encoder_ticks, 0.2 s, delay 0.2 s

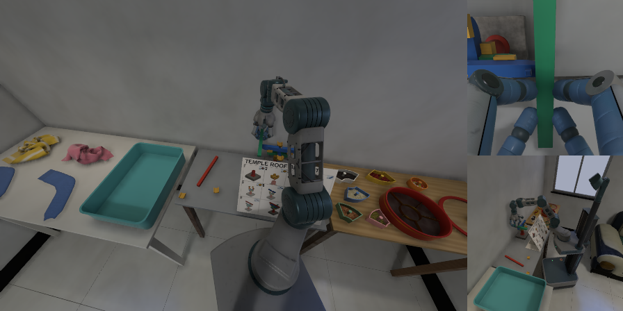R joints 50 -44 29 78 -1 72 -24, 609 -176 990, 0 0 -100, 95 32 0, 26, tips 0 -23 156, 22 0 156, 0 22 156, -22 0 156. Torso joints 581. Base. Head -15 48. Camera 17 143 1552, 65 -17 -74, -26 -97 0
2618,1552,2383,2936,2041,2871,1769,26,0,-23,156,22,0,156,0,22,156,-22,0,156,581,0,0,2048,1877,2593

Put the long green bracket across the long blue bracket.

2677,1610,2388,2864,2042,2943,1650,11,0,-14,152,7,0,149,0,7,149,-7,0,149,581,0,0,2048,1877,2593
